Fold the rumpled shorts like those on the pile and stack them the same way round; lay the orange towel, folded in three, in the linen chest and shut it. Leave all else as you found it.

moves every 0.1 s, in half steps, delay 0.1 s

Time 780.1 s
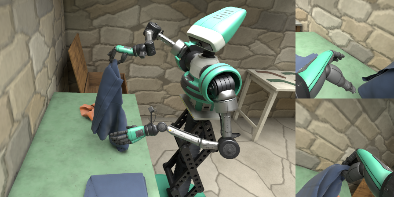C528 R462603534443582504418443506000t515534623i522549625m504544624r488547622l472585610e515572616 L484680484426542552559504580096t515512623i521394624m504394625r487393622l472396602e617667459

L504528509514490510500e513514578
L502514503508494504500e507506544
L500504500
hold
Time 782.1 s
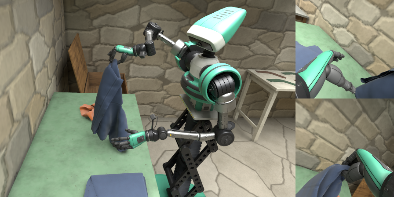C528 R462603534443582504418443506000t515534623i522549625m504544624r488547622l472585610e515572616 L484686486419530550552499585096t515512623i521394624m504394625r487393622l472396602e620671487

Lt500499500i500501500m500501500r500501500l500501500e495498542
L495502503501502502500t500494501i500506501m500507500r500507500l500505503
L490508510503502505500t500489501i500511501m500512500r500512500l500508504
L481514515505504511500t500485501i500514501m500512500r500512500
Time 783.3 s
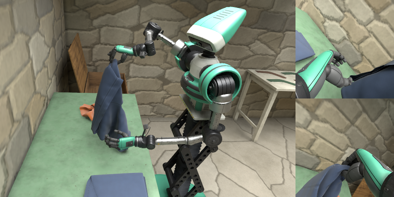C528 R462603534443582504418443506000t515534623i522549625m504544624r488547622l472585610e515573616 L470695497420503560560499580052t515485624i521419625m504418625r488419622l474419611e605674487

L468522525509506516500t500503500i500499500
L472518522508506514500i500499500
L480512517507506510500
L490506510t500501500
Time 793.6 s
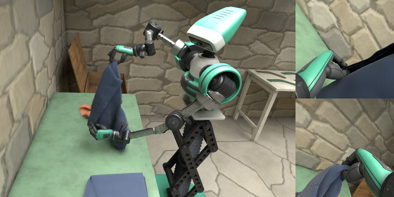C528 R462603534443582504418443506000t515534623i522549625m504544624r488547622l472585610e515573616 L438699521424488564564500577000t516463626i521449626m507451626r488453622l472451609e555659493

hold
hold
hold
hold
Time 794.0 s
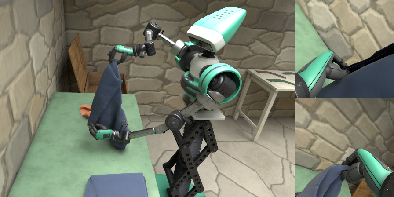C528 R462603534443582504418443506000t515534623i522549625m504544624r488547622l472585610e515573616 L438699521424488564564500577000t516463626i521449626m507451626r488453622l472451609e555659493

hold
hold
hold
hold
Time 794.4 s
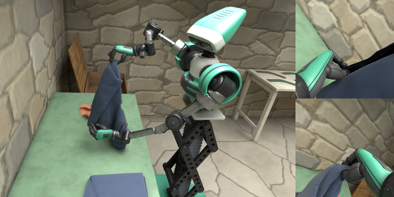C528 R462603534443582504418443506000t515534623i522549625m504544624r488547622l472585610e515573616 L438699521424488564564500577000t516463626i521449626m507451626r488453622l472451609e555659493

hold
hold
hold
hold
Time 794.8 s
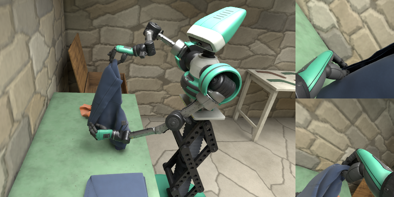C528 R462603534443582504418443506000t515534623i522549625m504544624r488547622l472585610e515573616 L438699521424488564564500577000t516463626i521449626m507451626r488453622l472451609e555659493

hold
R501498504498498501500 L504494485494500499500
R500500510497494500500 L511488470489500498500e542532456
R499500516497492500500 L518480453483500497500e559538441
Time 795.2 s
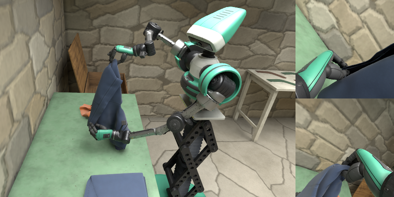C528 R462603535443582503418442505000t515534623i522549625m504544624r488547622l472585610e515573617 L439699519424491564564502577000t516463626i521449626m507451626r488453622l472451609e557661491

R498500518497490500500 L523472445479500495500e566536444
R498504521494488499500 L522466438474500494500
R497506524494488499500 L524462440474500494500
R496508525494488499500 L523460442475500496500
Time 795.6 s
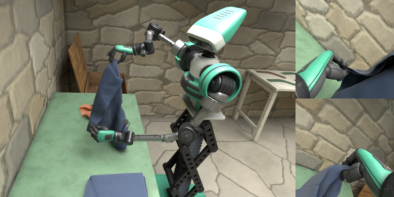C528 R461604538443582496418443500000t515534623i522549625m504544624r488547622l472585610e517575624 L443693507424505564565512575000t516463626i521449626m507451626r488453622l472451609e571668480

R494508523494488499500 L520458445473500497500
R494510523496486498500 L519454447472502495500
R496512525496486498500 L520450452471502493500
R497514527494486499500 L519448457471500493500
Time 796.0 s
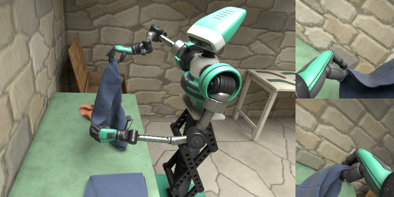C528 R460607543445582488418444494000t515534623i522549625m504544624r488547622l472585610e521579634 L448685496425522563566525571000t516463626i521449626m507451626r488453622l472451609e582671476

R497514527494486499500 L518448463471500493500
R493516529494486499500 L516446467471500493500
R493518529494486499500 L514444468471500493500e510502500
R493522532493486497500 L513440469471500496500e504500485
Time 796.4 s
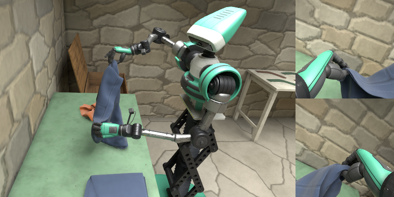C528 R459610549447582480418444487000t515534623i522549625m504544624r488547622l472585610e527584643 L452674487427539556568536564000t516463626i521449626m507451626r488453622l472451609e587673479

R493522532493486497500 L513436469471500496500e500496468
R492526530494488499500 L512432472471500493500e496492452
R492528530494488499500 L513430476471502493500e491486438
R492530530494486499500 L512432479471502493500e485486444
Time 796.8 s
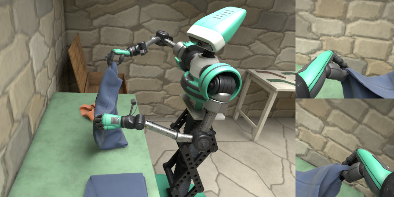C528 R457616555450582471419444481000t516534623i522550625m504544624r488547622l472585610e534590651 L454661481429553546570547554000t516463626i521449626m507451626r488453622l472451609e587672473

R492530527494486499500 L512430482471500493500e479484456
R493532525494486499500 L510428486471500493500
R495532521494486499500 L509428489471502493500
R496534515496486498500 L508432494471502493500
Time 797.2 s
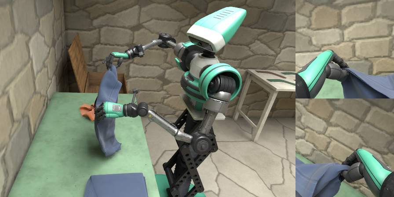C528 R456623561454581463421444475000t516534623i522550625m504544624r488547622l472585610e541595657 L457646477432566533573554543000t516463626i521449626m507451626r488453622l472451609e583669463

R495534511496488498500 L508432497472500495500
R495534503494488499500 L507430503474500494500
R496536501494488499500 L507426510474500494500
R499538498496488498500 L505428518477502494500
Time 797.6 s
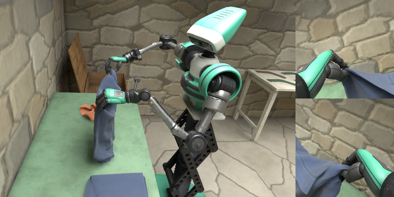C528 R455631562459580456423443469000t516534623i522550626m504544624r488547622l472585610e543598658 L459632476435574518575558531000t516463626i521449626m507451626r488453622l472451609e575664457

R498540497496488498500 L503430522477502494500
R498540494496490498500 L504430527477500494500
R499538491496490498500 L502432530478500496500
R499538488496490501500e494528495 L501434533479502495500
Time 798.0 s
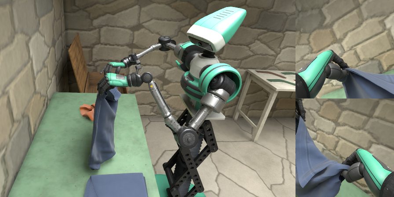C528 R454640561464579451425444465000t516534623i522550626m504544624r488547622l472585610e542600658 L459617480439579505578560520000t516463626i521449626m507451626r488453622l472451609e562656454

R499538488496490501500e494536495 L500436539479502495500
R499538488496492498500e493536493 L500438542481500497500
R499536484496492498500e491536491 L498442543481500497500
R501536480496490501500 L501442546482502495500
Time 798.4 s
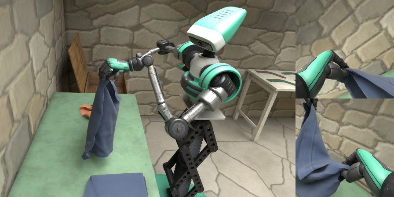C528 R454648558468578447427443461000t516534623i522550626m504544624r488547622l472585610e540607656 L459604488441581493580559510000t516463626i521449626m507451626r488453622l472451609e549646456

R501534480496490501500 L499442544482502495500
R500528483497494500500 L499456537485500496500
R501518487499496498500 L500468527489500498500
R503508493 L500482514t505457476
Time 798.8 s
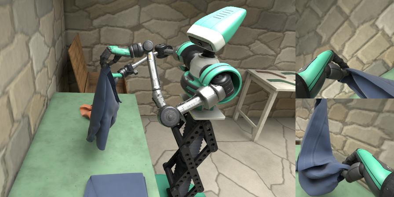C528 R454655554471577443430442458000t516534623i522550626m504544624r488547622l472585610e538614654 L459594496444581483582557503000t516463626i521449626m507451626r488453622l472451609e539635461

hold
R502500499
L502498499
hold
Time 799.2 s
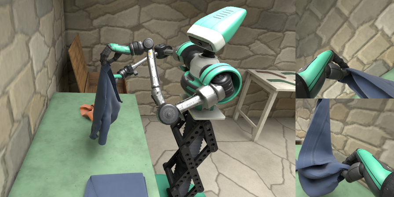C528 R454656553472577443430443458000t516534623i522550626m504544624r488547622l472585610e538614653 L459593498444581482582557502000t516463626i521449626m507451626r488453622l472451609e537633463

hold
hold
hold
hold
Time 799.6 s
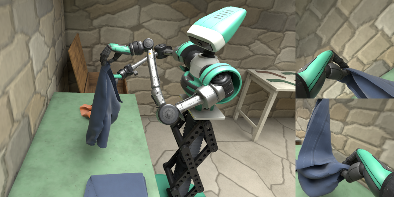C528 R454656553472577443430443458000t516534623i522550626m504544624r488547622l472585610e537614653 L459593498444581482582557502000t516463626i521449626m507451626r488453622l472451609e537633463

hold
hold
hold
hold
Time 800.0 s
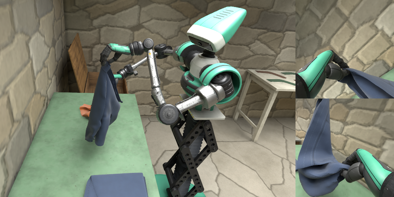C528 R454656553472577443430443458000t516534623i522550626m504544624r488547622l472585610e537614653 L459593498444581482582558502000t516463626i521449626m507451626r488453622l472451609e537633463

hold
hold
hold
hold
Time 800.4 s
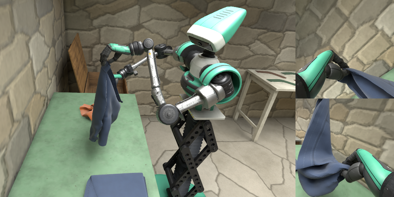C528 R454656553472577443430443458000t516534623i522550626m504544624r488547622l472585610e537614653 L459593498444581482582558502000t516463626i521448626m507451626r488453622l472451609e537633463

hold
hold
hold
hold
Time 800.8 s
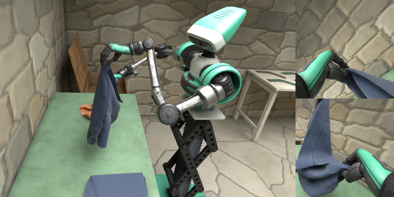C528 R454656553472577443430443458000t516534623i522550626m504544624r488547622l472585610e537614653 L459593498444581482582558502000t516463626i521448626m507451626r488453622l472451609e537633463

hold
hold
hold
hold
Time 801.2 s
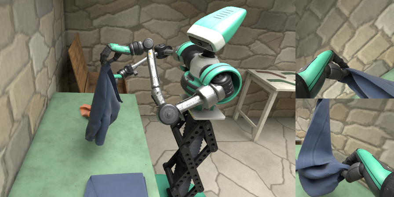C528 R454656553472577443430443458000t516534623i522550626m504544624r488547622l472585610e537614653 L459593498444581482582558502000t516463626i521448626m507451626r488453622l472451609e537633463

hold
hold
hold
hold
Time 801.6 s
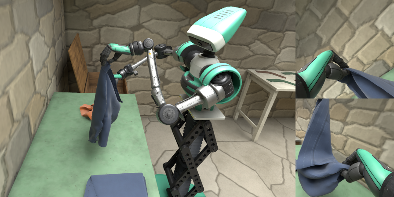C528 R454656553472577443430443458000t516534623i522550626m504544624r488547622l472585610e537614653 L459593498444581482582558502000t516463626i521448626m507451626r488453622l472451609e537633463

hold
hold
hold
hold
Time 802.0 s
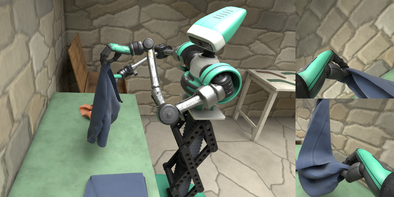C528 R454656553472577443430443458000t516534623i522550626m504544624r488547622l472585610e537614653 L459593498444581482582558502000t516463626i521448626m507451626r488453622l472451609e537633463

hold
hold
hold
hold
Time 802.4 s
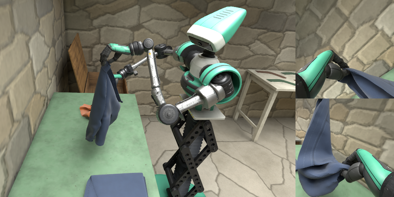C528 R454656553472577443430443458000t516534623i522550626m504544624r488547622l472585610e537614653 L459593498444581482582558502000t516463626i521448626m507451626r488453622l472451609e537633463

hold
hold
hold
Rt503529487i497478489m501494496r499501500
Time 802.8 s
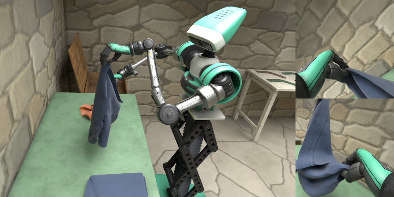C528 R454656553472577443430443458000t516534623i522550626m504544624r488547622l472585610e537614653 L459593498444581482582558502000t516463626i521448626m507451626r488453622l472451609e537633463

Rt501514495i499495497m500508500r498512502l500501500
Rt499488502i500520502m499528504r498529502l500502500
Rt499474502i500532500m500537503r500535500
Rt499469502i499532499m501530500r500527498l501501500
